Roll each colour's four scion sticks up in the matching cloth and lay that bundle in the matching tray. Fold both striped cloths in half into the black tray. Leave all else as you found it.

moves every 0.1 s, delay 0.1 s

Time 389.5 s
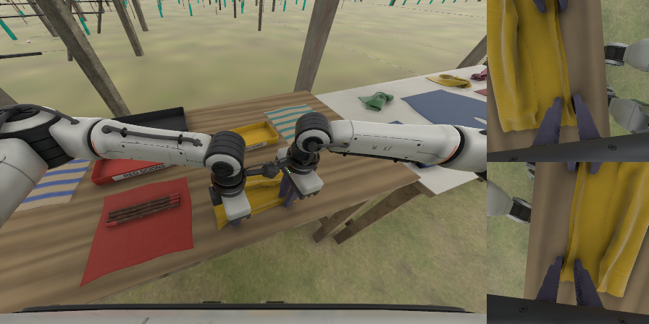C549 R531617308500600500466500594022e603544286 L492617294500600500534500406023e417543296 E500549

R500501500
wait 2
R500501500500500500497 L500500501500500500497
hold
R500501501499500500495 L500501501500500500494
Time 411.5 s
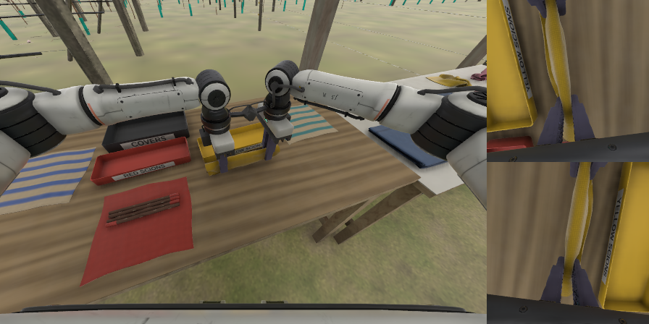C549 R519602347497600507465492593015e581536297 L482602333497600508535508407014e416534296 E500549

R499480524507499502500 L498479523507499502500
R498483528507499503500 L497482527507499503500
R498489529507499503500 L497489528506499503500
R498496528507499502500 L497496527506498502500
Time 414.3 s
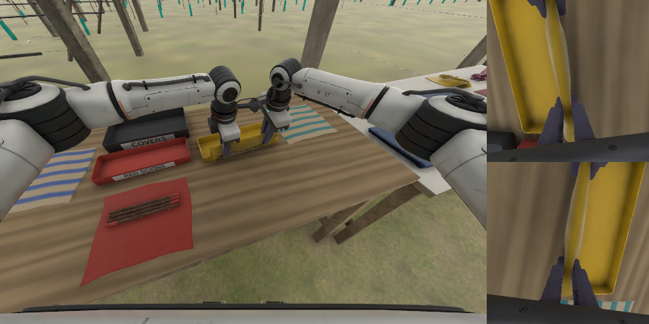C549 R518606370491597522463476590015e573539299 L481606355491597522537524410014e425535298 E500549

R493501518503500501500 L492501518503500501500
R495504514503500501500 L494504514503499501500
R496507511504500501500 L495507511504499501500
R497510509504500501500 L496510509504500502500
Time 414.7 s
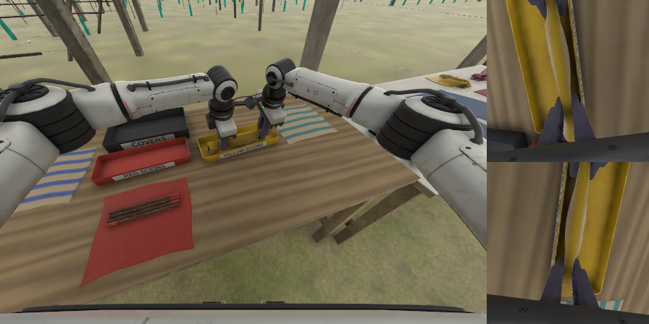C549 R515607377489596526463472588015e568541299 L478607361489596526537528412014e426536299 E500549

R497511508504500501500 L496511508504500502500
R496510510504500502500 L496509509504500501500
R496508511503500502500 L495507511503500501500
R496506512503500501500 L495506512503500502500
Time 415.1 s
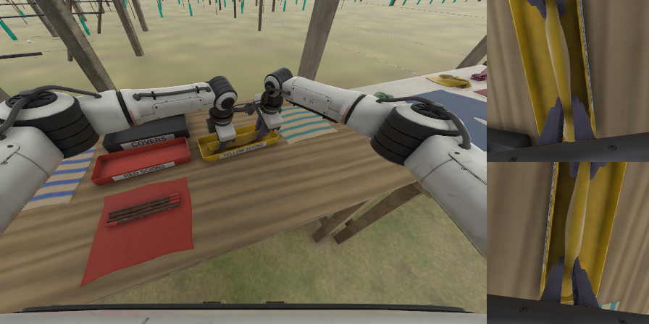C549 R513612381486594531464466587015e567544299 L476612366487594532536534413014e426539299 E500549

R496504512504500501500 L495505512504500502500
R495503512504500501500 L494503512504500501500
R496503512504500501500 L495502511504500501500
R496502511504500501500 L495502511503499501500
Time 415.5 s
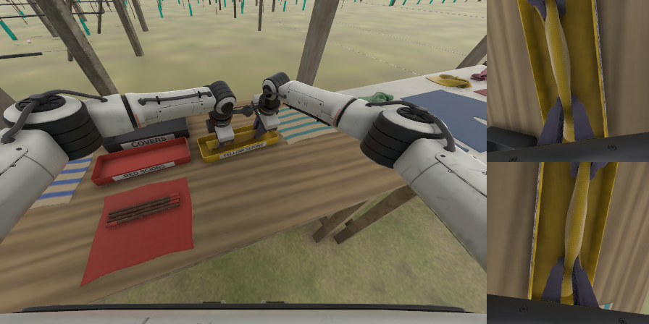C549 R511614386485592536464461585015e563545299 L474613371485592536535539415014e427540299 E500549

R497502510503500501500 L496501510503500501500
R498501506502500501500 L497500506502500501500
hold
hold
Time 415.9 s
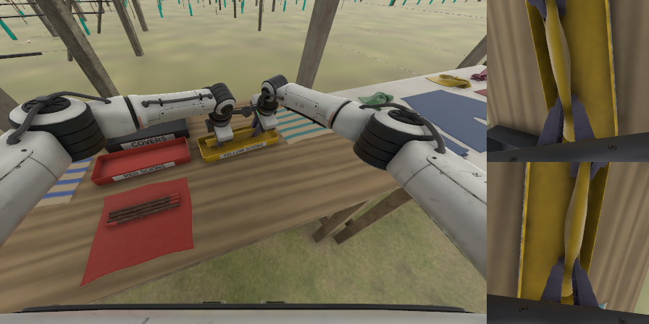C549 R510614389484591539465458584015e561546299 L473614373484591539535542416014e428540299 E500549

hold
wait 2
R500500500500500500504 L500500500501500500504
R500500500501500500500 Le499496500
R500500500501500500510 L499500500501500500510
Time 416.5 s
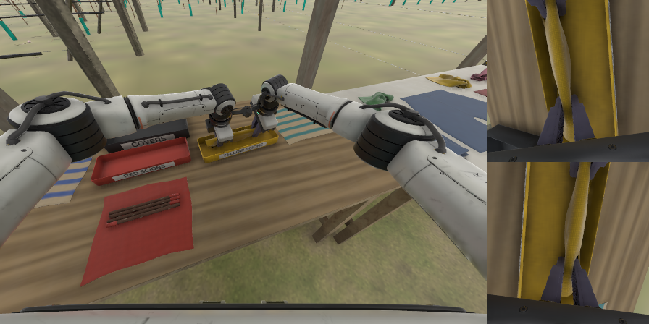C549 R510614389483590539465457583015e562546299 L473614373484590540535543417014e428540299 E500549

R501500499 L500500499
L501500499500500500505
R500499499501500500494 L501500499
R500499499501500500497 L501499499500500500490
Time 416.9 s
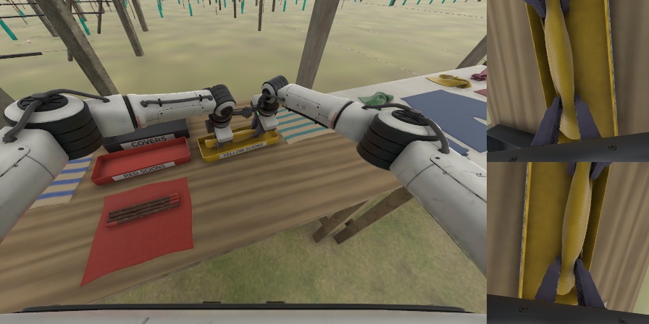C549 R510614388484590540465457583025e563546299 L473614373483590540534543417024e428539299 E500549

L501499498500500500490
R500499498500500500510 L501499498500500500504
R500499497499500500509 L501499497
R501499497499500500513 L501499497499500500517
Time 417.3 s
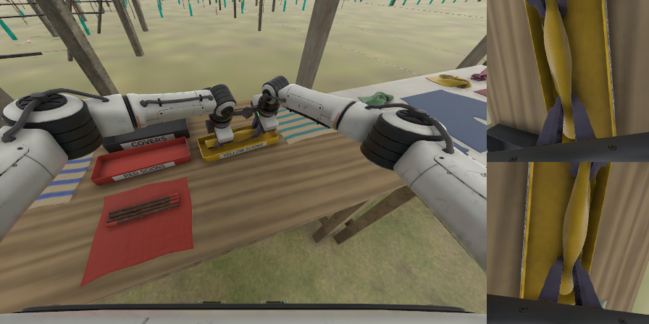C549 R510613388484590540465457583035e564546299 L474613372483590540534543417027e427539299 E500549

R502498496 L501498497
R502498496499500500500 L502498497499500499503
R502498497499500500503 L502498496
R501498497499500499507 L501498497499500499503
